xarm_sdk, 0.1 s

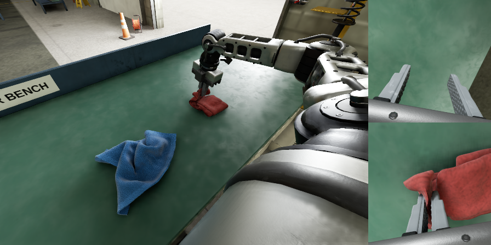R 455 -490 263, 14 -1 -99, -99 5 -14, 7. L 372 273 431, 0 0 -100, -100 -1 0, 59. Base. Head -43 46. Camera 99 -55 655, 51 -48 -72, -68 -73 0
right.set_servo_cartesian([455.5, -490.4, 262.8, -171.8, 0.0, -92.8])
right.set_gripper_position(55)
left.set_servo_cartesian([372.2, 272.7, 430.6, 179.9, 0.2, -89.2])
left.set_gripper_position(454)
base.move(0.0, 0.0, 0.0)
head.move(-43.0, 45.8)

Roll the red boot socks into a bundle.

right.set_servo_cartesian([455.5, -490.4, 273.8, -171.8, 0.1, -92.9])
right.set_gripper_position(31)
